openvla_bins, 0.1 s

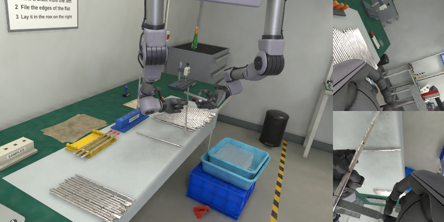R 144 -64 1283, -84 -23 -49, -22 97 -6, 0, tips 15 35 109, 21 54 110, 5 45 62, -12 43 56, -28 40 51. L 111 -44 1372, 100 0 -2, -2 6 -100, 0, tips 15 -37 108, 21 -53 109, 5 -45 63, -12 -43 56, -28 -40 51. Base. Camera 646, 11 -92 -38

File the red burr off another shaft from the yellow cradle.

123 125 135 128 128 128 1 128 128 128 128 128 128 128 128 128 128 128 128 128 128 128 128 128 128 128 128 128 0 128 128 128 128 128 128 128 128 128 128 128 128 128 128 128 128 128 128
